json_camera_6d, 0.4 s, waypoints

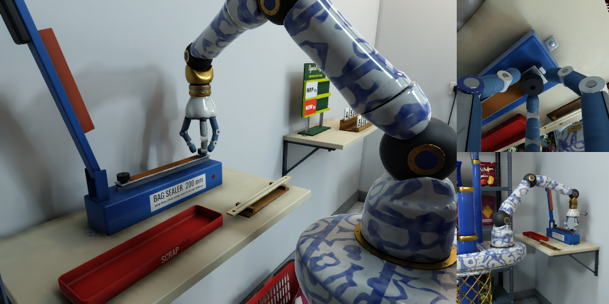R -74 -9 855, 1 96 28, 95 7 -29, 37, tips 0 -26 146, 23 13 147, -23 13 147. Base. Camera 1194, -1 -96 -29
{"arm": {"position": [-0.074, -0.009, 0.855], "rotation": [0.302, -0.272, 0.914, 0.953, 0.073, -0.293], "gripper": 0.037, "thumb": [0.000, -0.026, 0.146], "index": [0.023, 0.013, 0.147], "middle": [-0.023, 0.013, 0.147]}, "base": [0.000, 0.000, 0.000]}

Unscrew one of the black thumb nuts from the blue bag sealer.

{"arm": {"position": [-0.074, -0.010, 0.855], "rotation": [0.284, -0.273, 0.919, 0.959, 0.068, -0.276], "gripper": 0.024, "thumb": [0.000, -0.019, 0.146], "index": [0.018, 0.010, 0.147], "middle": [-0.017, 0.010, 0.147]}, "base": [0.000, 0.000, 0.000]}
